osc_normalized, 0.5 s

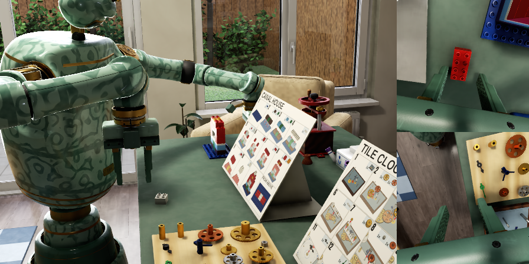R 421 -319 210, -2 0 -100, 86 50 -1, 48. L 488 441 64, -1 1 -100, -46 89 1, 48. Base. Camera 870 -1111 560, -34 90 -27, 94 34 -4

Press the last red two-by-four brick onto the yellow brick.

[0.000, 0.000, 0.000, 0.000, 0.000, 0.000, 0.12, 0.001, -0.021, -0.037, 0.003, 0.007, 0.058, 0.12, 0.000, 0.000, 0.000]
